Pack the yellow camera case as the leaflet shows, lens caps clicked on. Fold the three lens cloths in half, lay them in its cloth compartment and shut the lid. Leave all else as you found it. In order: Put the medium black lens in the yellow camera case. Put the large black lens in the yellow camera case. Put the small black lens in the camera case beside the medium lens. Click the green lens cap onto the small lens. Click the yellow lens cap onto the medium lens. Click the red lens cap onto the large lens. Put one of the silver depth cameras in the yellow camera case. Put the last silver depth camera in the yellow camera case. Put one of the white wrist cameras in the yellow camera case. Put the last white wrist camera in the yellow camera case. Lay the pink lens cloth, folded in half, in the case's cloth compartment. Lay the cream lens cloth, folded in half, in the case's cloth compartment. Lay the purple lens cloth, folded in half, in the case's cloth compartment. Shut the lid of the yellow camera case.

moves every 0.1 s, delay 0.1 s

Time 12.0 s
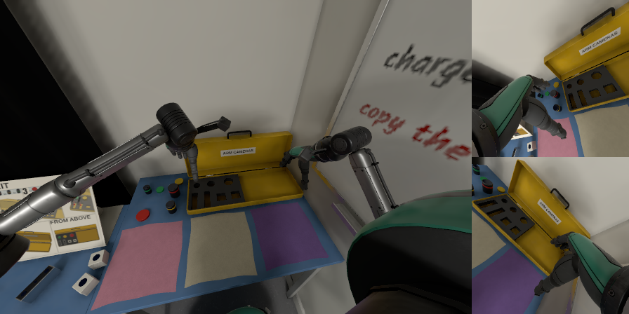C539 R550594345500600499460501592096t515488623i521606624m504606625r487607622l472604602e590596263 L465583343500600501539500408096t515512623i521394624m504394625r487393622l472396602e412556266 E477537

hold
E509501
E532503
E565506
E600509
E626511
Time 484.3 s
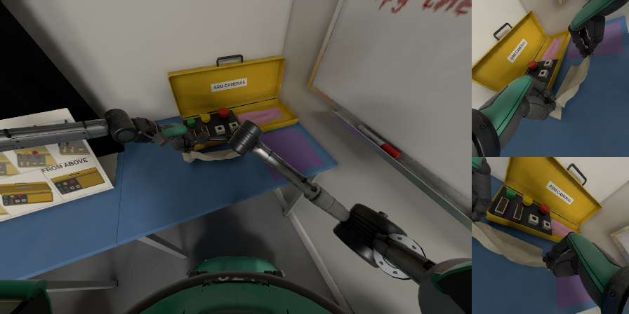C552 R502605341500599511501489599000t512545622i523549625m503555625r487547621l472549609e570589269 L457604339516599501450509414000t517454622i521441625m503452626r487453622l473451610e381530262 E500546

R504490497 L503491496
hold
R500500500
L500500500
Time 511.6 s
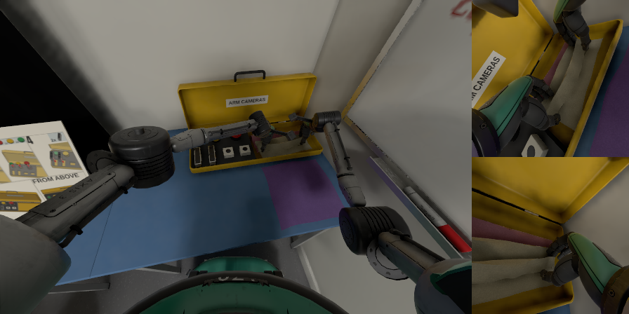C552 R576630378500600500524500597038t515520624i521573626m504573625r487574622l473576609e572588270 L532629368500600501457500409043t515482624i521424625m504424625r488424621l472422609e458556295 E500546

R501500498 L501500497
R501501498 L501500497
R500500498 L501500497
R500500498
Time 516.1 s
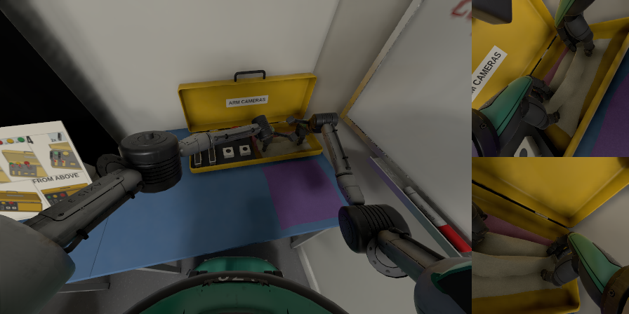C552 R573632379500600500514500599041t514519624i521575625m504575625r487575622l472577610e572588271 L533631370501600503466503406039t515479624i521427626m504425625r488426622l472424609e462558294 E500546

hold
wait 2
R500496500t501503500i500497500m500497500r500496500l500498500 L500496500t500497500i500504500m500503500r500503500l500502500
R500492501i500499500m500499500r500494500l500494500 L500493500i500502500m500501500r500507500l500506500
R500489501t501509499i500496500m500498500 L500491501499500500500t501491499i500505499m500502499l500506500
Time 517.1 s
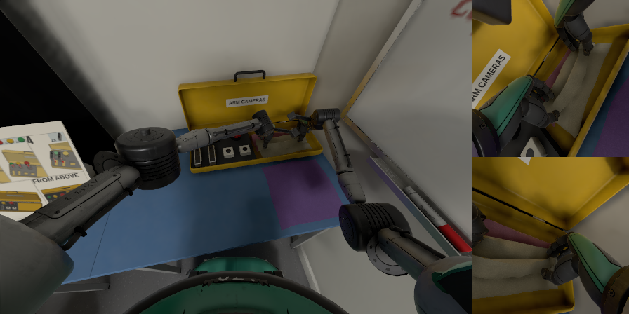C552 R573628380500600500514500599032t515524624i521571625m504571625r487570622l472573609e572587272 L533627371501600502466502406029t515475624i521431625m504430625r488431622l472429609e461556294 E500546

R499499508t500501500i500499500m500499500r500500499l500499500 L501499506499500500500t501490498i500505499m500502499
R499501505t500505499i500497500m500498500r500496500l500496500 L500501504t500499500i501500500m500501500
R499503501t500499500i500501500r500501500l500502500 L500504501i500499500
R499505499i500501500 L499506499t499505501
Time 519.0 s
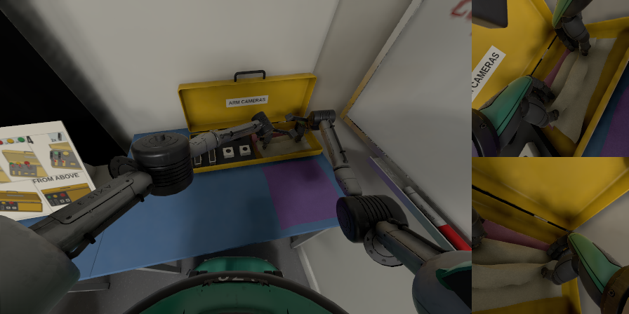C552 R572632383500600499514501599030t515525624i521569625m504569625r487569622l472572610e570584276 L533632373500600501465501406025t515473624i521433625m504433625r488432622l472430609e468558292 E500546

R500503499t500496501i500502500m500503500r500503500l500502500 Lt500502500i500498500m500498500r500498500l500498500
R500503499501499500500 L499502499500499499500
R500503498t500495500i500502500m500504500l501503500 L499502498501498499500t500504500i500497500m500497500r500497500l500497500
R500503497500499500500t500492500i500503500m500504500r500503500l501503500 L499502498501498500500t501506501i500497500m500497500r500497500l500497500
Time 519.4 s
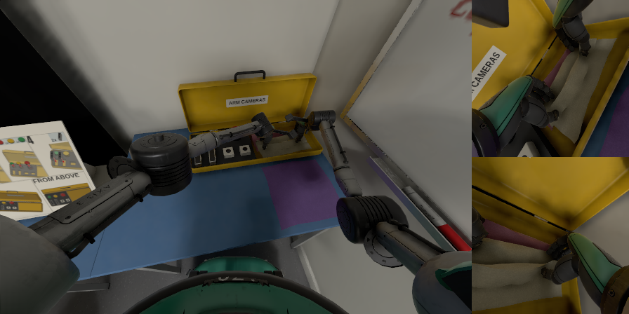C552 R572632383500600500514500599032t515525624i521571625m504571625r487572622l472573610e570585275 L533632373501600502466502406027t515473624i521432625m504432625r488431622l473429609e467558292 E500546

R500503496500499500500i500502500m500501500r500502500 L500502498t501507501i500497500m500497500l500497500
R500503496t500489500i500504500m500503500r500504500l500504500 L500502497500498500500t501509501i500496500m500496500r500497500l500497500
R500503497501499500500 Lt501509501
R500503497501498500500t500489500i500505500m500505500r500505500l500505500 L499503497501498500500t501511500i500496500m500496500r500496500l500496500
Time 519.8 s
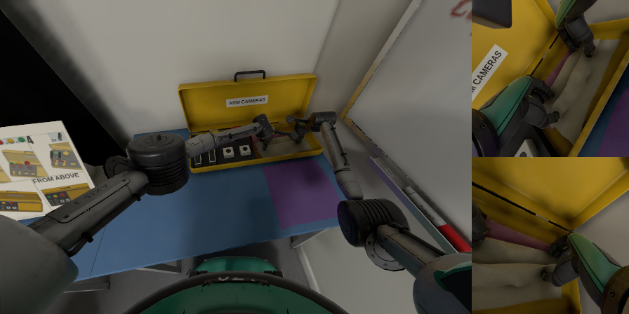C552 R572632382500600500513500599041t515518624i521574625m504574625r487575622l473577610e571586274 L533632372501600503469503405035t515478624i521428625m504428625r488427622l473425609e465558293 E500546

R500503497i500503500r500503500l500502500 L499503497501498500500m500498500l500497500
R500503497500499500500t500490500i500505500m500507500r500505500l500504500 L499503497500498500500t500510500i500496500m500496500r500496500l500496500
R500502497500499500500t500492500 L499502498500498500500i500496500
Rm500506501
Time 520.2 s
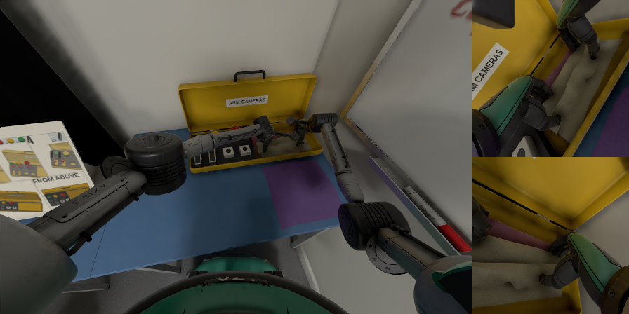C552 R572633381500600501510499599055t515509624i521579625m504579625r487580622l473582610e572587273 L533632371501600503471503404046t515485624i521425625m504424625r488423622l473421609e464558293 E500546

Rt500498501 Li500497500
Rt500506501i500498500m500501501r500496500l500497500 Lt500501500i500499500r500501500l500501500
Rt501515500i500494500m500497500r500494500l500495500 Lt500492500i500503500m500501500r500506500l500505500
R501502500t501522498i500491499m500495500 Lt501485499i500507500m500503500
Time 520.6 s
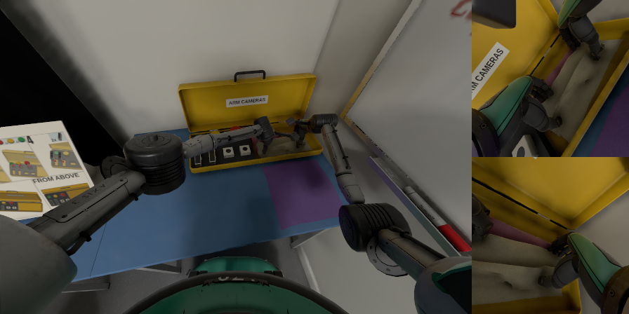C552 R572633381500600501510499599058t515508625i521580625m504581625r487580622l473581610e572587272 L533632371501600503472504404051t515489624i521423625m504422625r488423622l473421609e464559293 E500546

R501502500t501522497i500490499m500494499 L500502500t501478497i500510499m500505499r500504500l500504500
Rt501516497i500491499m500493499r500495500l500495500 Li500508499m500506499r500503500l500504500
Rt500506499m500494500r500493500l500493500 Lt500492498i500505499m500505499r500505500l500505500
Rt500500501m500495501r500492500l500492500 Lt499500500i500503500m500504500r500506500l500506500
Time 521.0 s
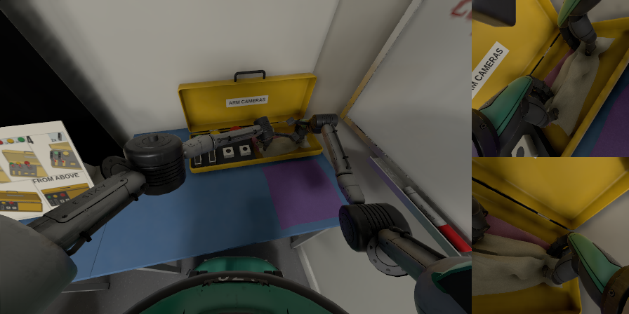C552 R572633381500600501510499599026t516530622i521569624m504574624r487574622l473576610e572587272 L533632370501600503472503404024t516469622i521432624m504427624r488429622l473427609e463559293 E500546

Rt499497501i500499500r500494500l500494500 Lt499503501i500501500r500505500l500505500
Rt499497501m500497500r500495500l500495500 Lt499504502m500502501r500503500l500504500
R500501499500500500500t499497501m500498500r500496500 Lt500504502i500500501r500502500
Rt500497501i500500501 Lt500504501r500502500l500502500
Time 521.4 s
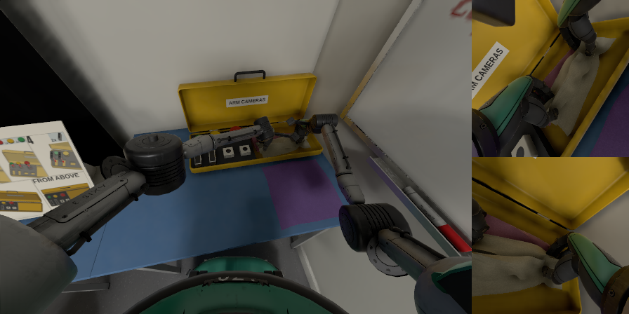C552 R572633381500600501510499599026t515528623i521567624m504570625r487566622l472568610e572587272 L533632370501600503472504404024t515471623i521434624m504430625r488435622l473433609e464559293 E500546

Rl500498500 Lm500502500r500503500l500502500
Rr500499500 Lt500502500i500501500l500503500
Ri500499500m500499500r500498500l500498500 Lm500502500
Lt500501501
Rt500498500r500499500 Lt500502501i500499500l500499500
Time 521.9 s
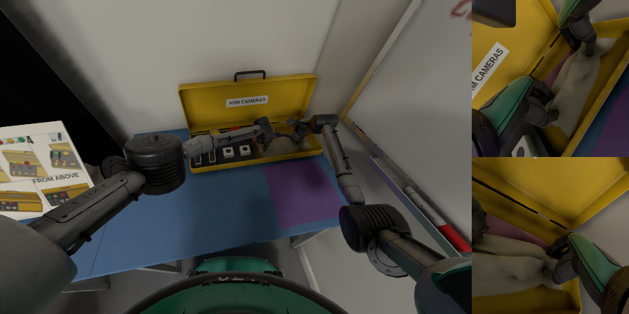C552 R572633380500600501510499599027t515526624i521567625m504569625r487563622l472565610e572587272 L533632370501600503472504404025t515473623i521434625m504432625r488438622l473436609e464559293 E500546

Rt500494501i500505501m500504501r500506500l500506500 Lt500505501i500495500m500497500r500494500l499494500
Rt500488501i500512501m500510501r500514500l500513500 Lt500510500i500490500m500491500r500489500l500487500
Rt500486501i500515500m500513501r500519499l499517500 Lt500513500i500487500m500489500r500484500l500487500
Rt500487500i500514499m500512500l500514499 Lt500512500m500491500l500488500
Rt500490500i500509499m500509500l500509499 Lt500510500r500492500l500493500
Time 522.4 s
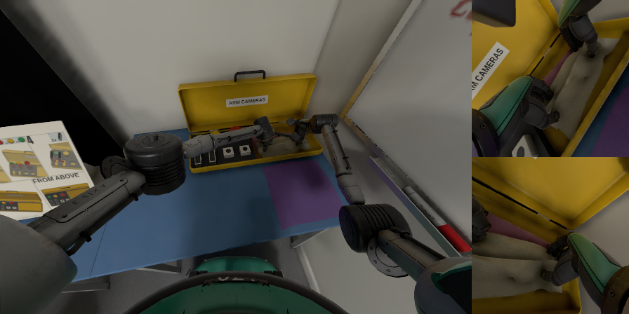C552 R572632381500600501510499599044t515518625i521576626m504577625r487575622l472577610e572587272 L533632370501600503472504404039t515479624i521425625m504425625r488427622l473425610e464559293 E500546

Rt500493499i500503500m500506500 Lt500508500
Rt500495499i500499500m500504500
Lt500505501
hold
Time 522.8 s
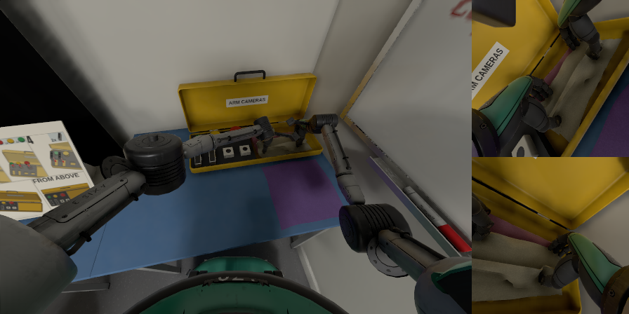C552 R572633380500600501510499599061t515508624i521584625m504584625r487583621l472585609e572587272 L533632370501600503472503404052t515487624i521421625m504420625r488420622l473418610e464559293 E500546

hold
Rt500500501
Rt500506500i500497500m500500501r500496500l501495500 Ll500499500
Rt500511500i500495500m500498500 Lt500496500i500502500m500501500r500506500l500504500
Rt501515499i500494500m500497500 Lt500491499i500504500m500502500l500505500
